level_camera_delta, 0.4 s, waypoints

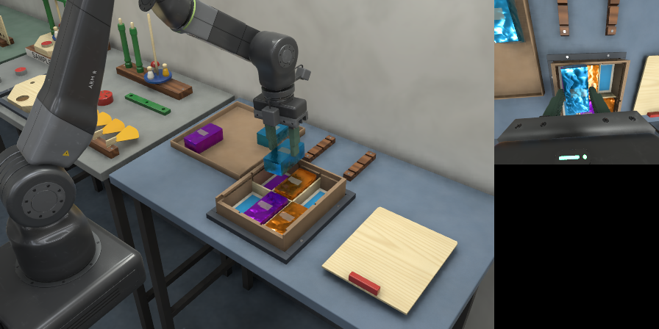R 56 653 948, 8 100 -6, 79 -10 -60, 48. Base. Camera 768, -2 59 80, 100 4 0

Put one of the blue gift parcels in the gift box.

R557502437495506494498 B500500500
